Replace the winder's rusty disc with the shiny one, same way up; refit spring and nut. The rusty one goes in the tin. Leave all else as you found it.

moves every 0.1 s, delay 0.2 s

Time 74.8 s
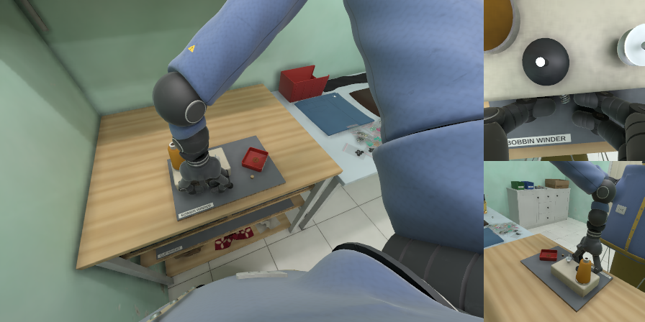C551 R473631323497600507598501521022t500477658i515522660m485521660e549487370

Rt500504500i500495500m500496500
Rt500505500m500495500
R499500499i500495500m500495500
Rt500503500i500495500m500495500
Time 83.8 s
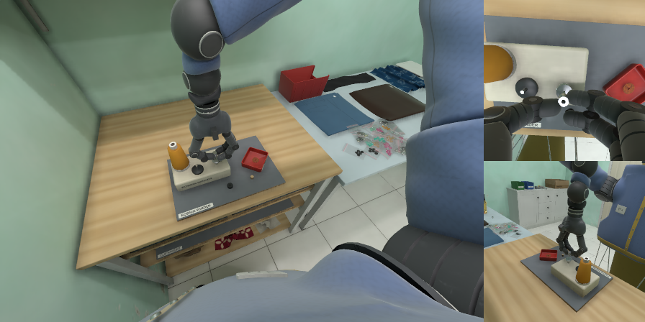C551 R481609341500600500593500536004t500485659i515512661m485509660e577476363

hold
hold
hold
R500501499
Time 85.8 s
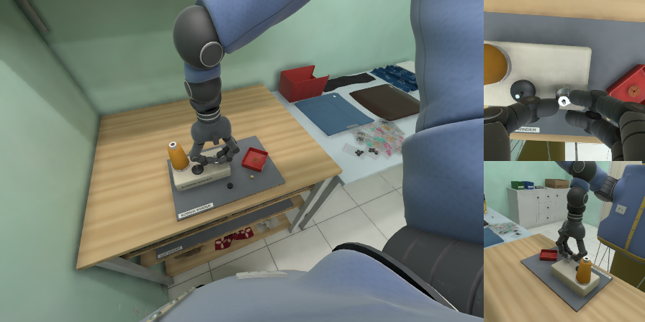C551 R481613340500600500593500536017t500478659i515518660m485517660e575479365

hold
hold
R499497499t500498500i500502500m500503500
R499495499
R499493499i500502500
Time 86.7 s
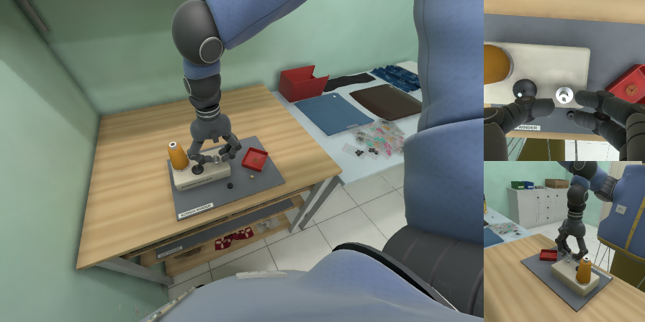C551 R482610341500600500593500536025t500476658i515523660m485523660e577477363

R510490483e513493494
R519498472500500500500e515498496
R525508464e514503499
R523520467e506511506
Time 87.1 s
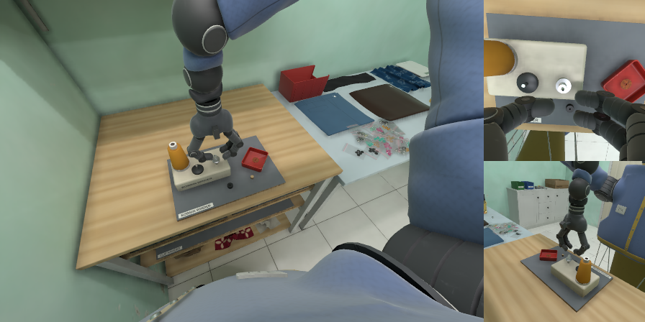C551 R486606334500600500593500536025t500476659i515523660m485523660e581473360

R514533478e495521515
R506538488e487525518
R501533495
R500520498
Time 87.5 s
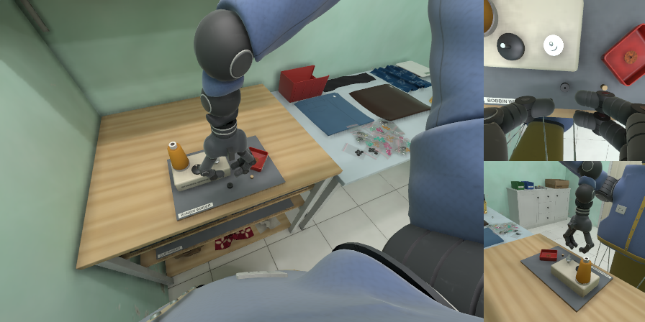C551 R492617325500600500593500536025t500476659i515523660m485523660e578480365

R500509498
hold
hold
hold
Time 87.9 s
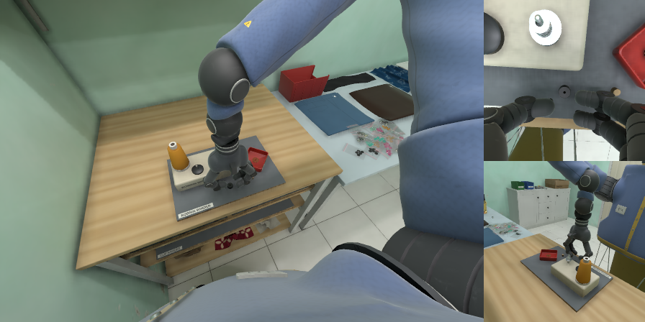C551 R493625324500600500593500536025t500476659i515523660m485523660e576484368

R499505500m500499500
R500512500
R500514499
R500512499t500505500i500496500m500496500
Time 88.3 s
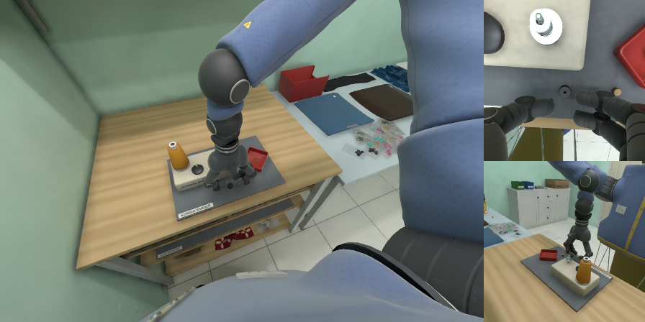C551 R493626325500600500593500536025t500475658i515523660m485523660e575487369

R499508499i500495500m500495500
R499505499i500495500m500495500
Rt500503500i500495500m500495500
Rt500503500i500495500m500495500
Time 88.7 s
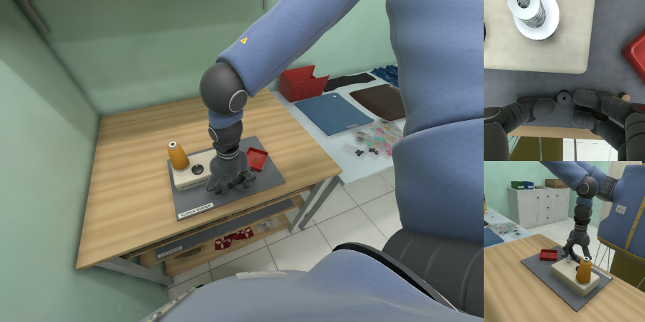C551 R493631324500600500593500536018t500479658i515519660m485519660e573490371

Rt500499500i500498500m500495500
Rt500498500i500500499m500495500
Rm500495500
Rm500495500
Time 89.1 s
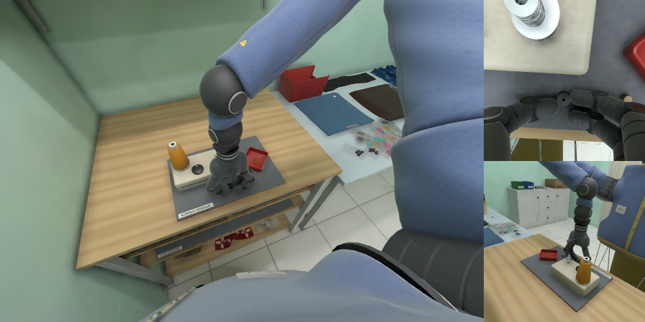C551 R493631324500600500593500536013t500480659i515517661m485513660e573490371

Rt500501500m500501500
Rt500504499i500498500m500500499
hold
hold
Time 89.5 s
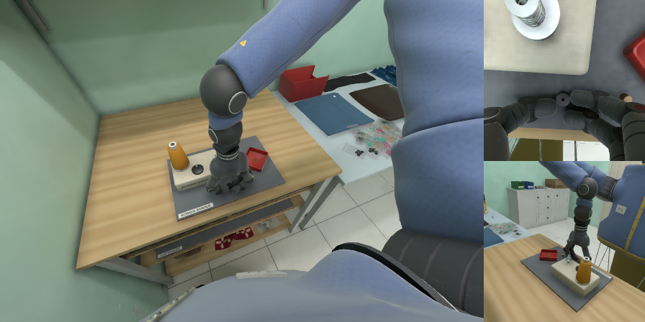C551 R493631324500600500593500536012t500479659i515517660m485510660e573490371

R500494499i500497499m500499500e505495497
R500488499e507490494
R499479499e511485491
R499472499m500499500e515481488
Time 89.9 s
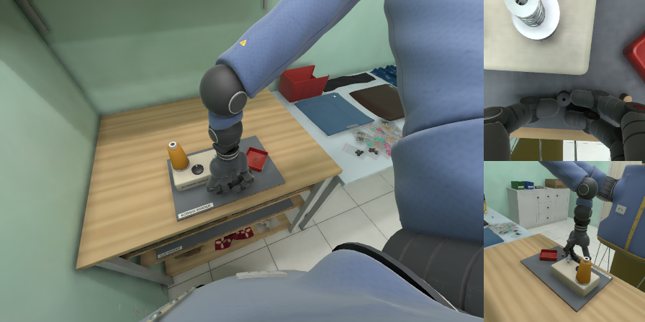C551 R493629324500600500593500536009t500482659i515516660m485509659e574488370

R499460500e521473482
R497453502e524470479
R490455511e519474481
R482463521e510482486
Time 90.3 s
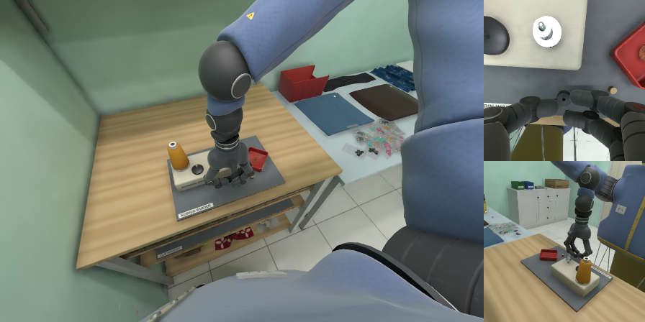C551 R493614325500600500593500536009t500482659i515516660m485509659e581476362

R477478529t500502499i500496498e500493495
R476492530e492502503
R481503524m500499500e490507507
R487506516t500503499e492508507
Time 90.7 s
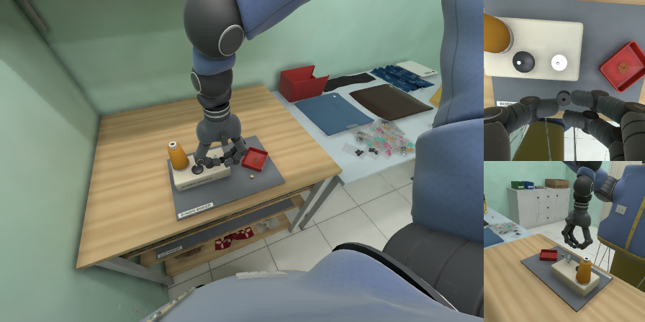C551 R484604336500600500593500536008t500482659i515516660m485509659e581472360

R494504507e497505505
hold
hold
hold
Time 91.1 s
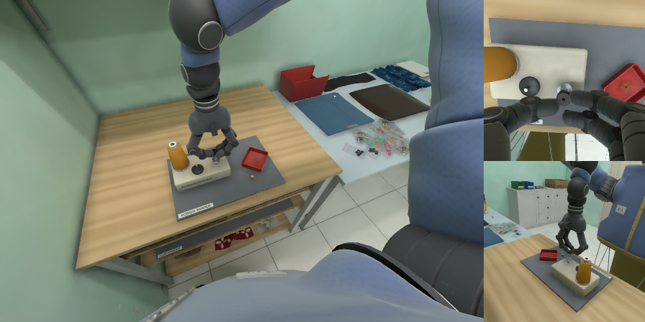C551 R481606341500600500593500536008t500482659i515516660m485508659e578473361

R499501499
R500502499
R500503499
R500503499
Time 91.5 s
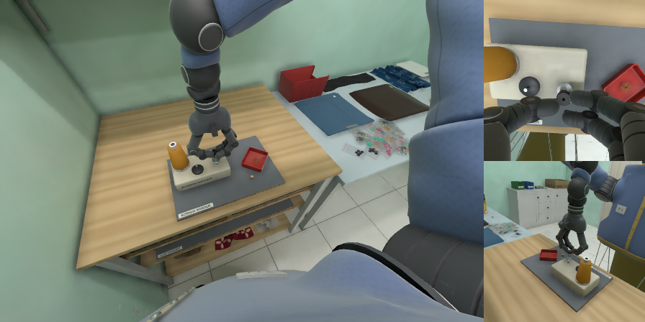C551 R481607341500600500593500536008t500482659i515516660m485508659e578474361

R499502498
R499502498
R499502499
hold
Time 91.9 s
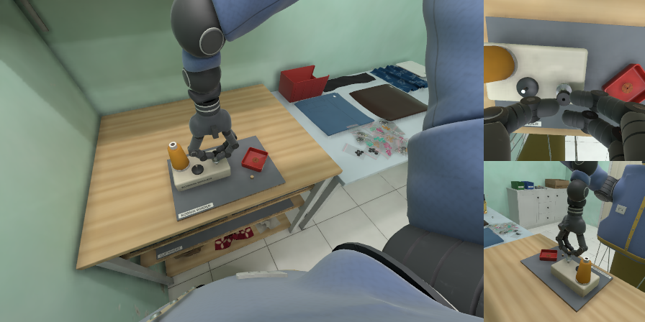C551 R481608340500600500593500536008t500482659i515516660m485508659e577475362

R499500499
hold
hold
hold
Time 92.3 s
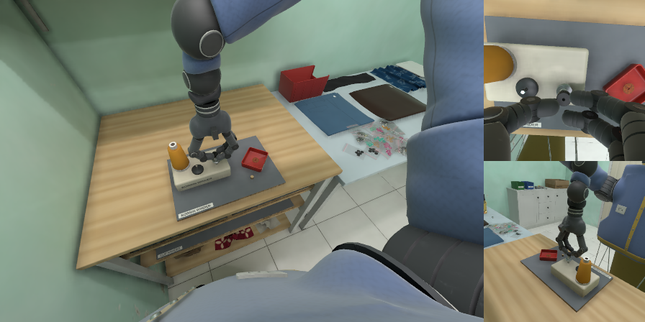C551 R481609341500600500593500536008t500482659i515516660m485508659e577475362

R499500499500502500500i500496498
R499501499500507500500
R498501499500522500500
R497501498500538500500e499505503
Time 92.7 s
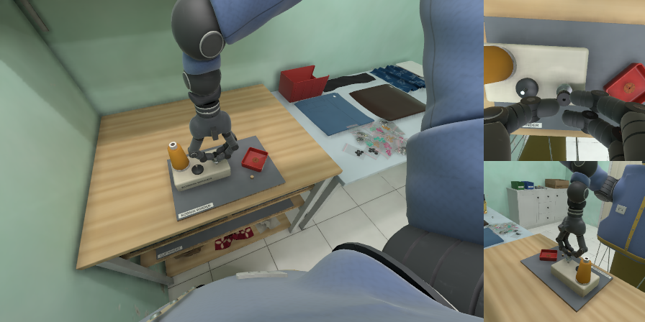C551 R481609341500600500596500528008t500482659i515516660m485508659e577476363

R496501498500547500500
R496500499500549500500e499506503
R497500500500549500500e500506504
R497500500500549500500
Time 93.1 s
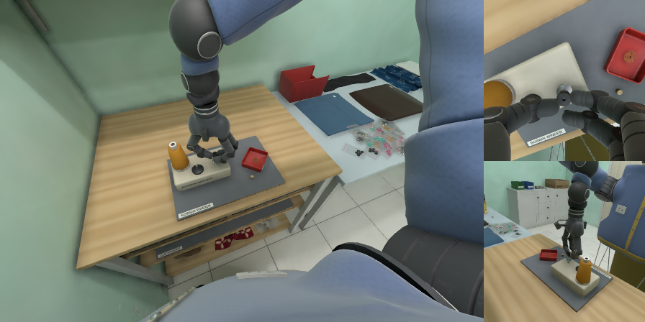C551 R480609340500600500596500471008t500482659i515516660m485508659e576477364

R497501500500550500500e500508505
R497501501500551500500
R498500502499552500500e503508504
R499500502499551500500
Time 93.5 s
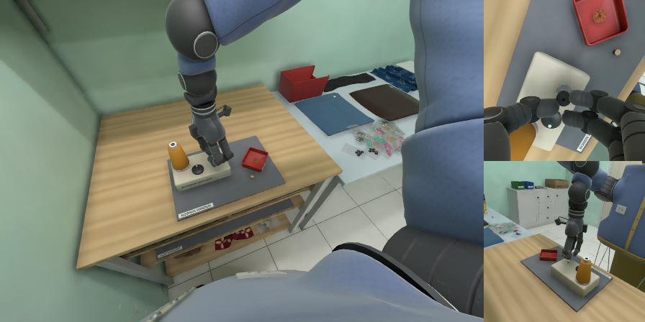C551 R479609341500600501553501415008t500481659i515515660m485508659e575479365

R499501502500551500500e503508504
R500501502500551500500
R501500501500552500500e505508504
R501500501500551500500
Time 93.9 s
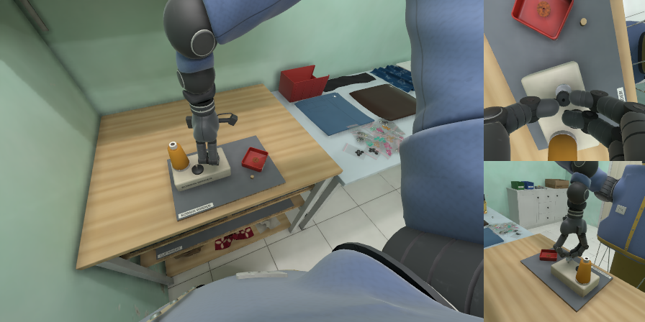C551 R478609343500600500473500404008t500481659i515515660m485508659e576482366

R502501501500551500500e506507504
R502501500500551500500
R503500500500551500500e507508503
R503501499500551501500
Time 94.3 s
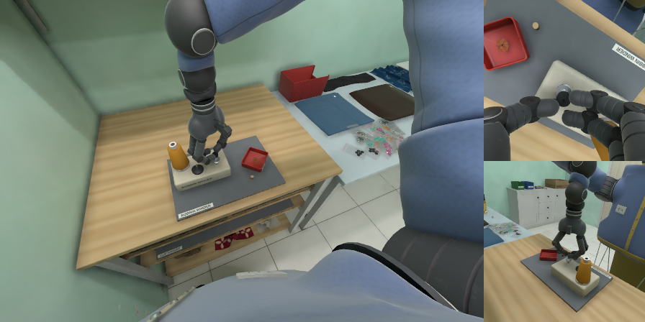C551 R479609344500600500415500447008t500481659i515515660m485508659e577484367

R503501498500552501500e508508503
R503500498500551500500
R503500497500551500500e506507503
R502500497500550500500
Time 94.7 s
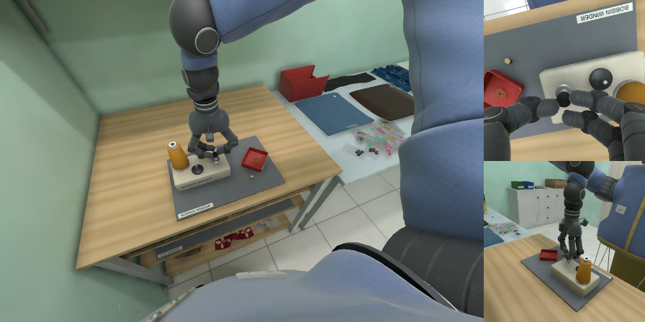C551 R480610345500600500400500509008t500482659i515516660m485508659e579487368

R502500497500549500500e506508503
R501501497500535500500
R500500497500517500500
R499500498500506500500t500501500i500498500
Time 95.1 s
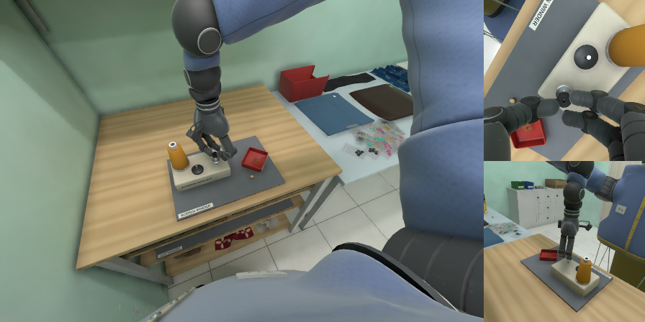C551 R481609344500600500426500567008t500482659i515516660m485508659e581489369

R499500498500503500500t500499500i500499500
Rt500498500i500502500m500502500
R499500498500499500500t500496500i500503500m500504500
R498500499501485500500t500496500i500504500m500505500e500498499
